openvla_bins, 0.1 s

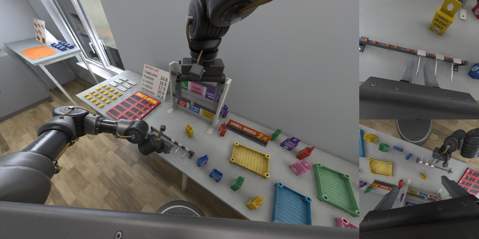R 61 -76 408, 0 66 76, -100 -5 4, 110. L -63 146 712, 32 18 93, 82 43 -37, 25. Base. Camera 692, 0 -65 -76

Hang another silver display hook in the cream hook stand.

128 128 128 128 128 128 255 129 131 133 128 128 128 57 128 128 128
